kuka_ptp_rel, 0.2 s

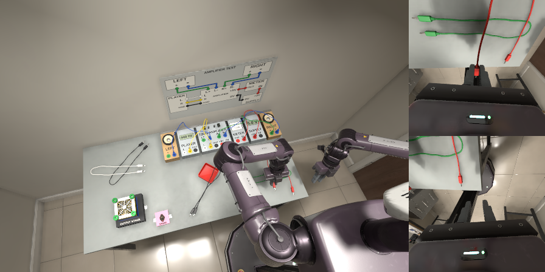R joints 72 54 -102 106 -71 6 -46, 322 -198 928, -35 20 -92, 6 -97 -23, 27. L joints 81 15 -115 93 -62 6 -12, 345 16 909, -27 -7 -96, 2 -100 7, 11. Torso joints 872. Base. Camera 85 419 2067, 45 -7 -89, -15 -99 0

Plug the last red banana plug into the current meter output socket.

R: PTP_REL {A1 0.51, A2 -11.59, A3 -2.76, A4 -3.10, A5 -0.62, A6 -2.40, A7 8.44}
L: PTP_REL {A1 3.42, A2 11.30, A3 -0.85, A4 9.81, A5 2.48, A6 -4.79, A7 -3.14}
L: GRIP(0.0)
